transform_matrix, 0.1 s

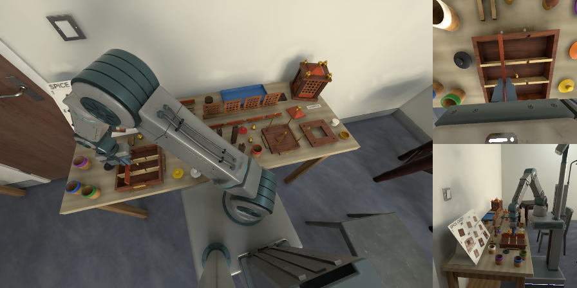R 367 432 89, 1 0 -100, -6 -100 0, 5. Base. Head -17 60. Camera -12 132 733, 48 -14 -87, -29 -96 0
matrix: 0.998 -0.059 0.005 0.367 -0.059 -0.998 -0.004 0.432 0.005 0.003 -1.000 0.089; gripper: 0.005
base: 0.000 0.000 0.000
head: -0.291 1.048

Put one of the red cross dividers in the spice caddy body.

matrix: 0.998 -0.063 0.007 0.366 -0.063 -0.998 0.003 0.433 0.007 -0.004 -1.000 0.080; gripper: 0.000
